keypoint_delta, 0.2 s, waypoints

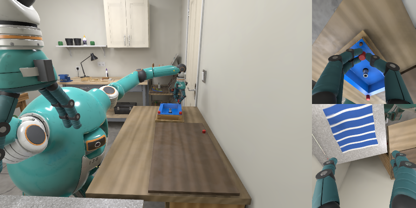R -199 144 260, 0 100 0, 25 0 97, 126, tips 0 -75 146, 12 74 147, -12 74 147. L 175 357 1224, -2 100 3, 67 4 -74, 6, tips 0 11 143, 12 -11 145, -12 -13 146. Base. Camera 454, 0 30 95, 100 0 0

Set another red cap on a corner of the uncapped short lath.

R500500500 L500500506496500506503500498t500482491i500514494m500518492
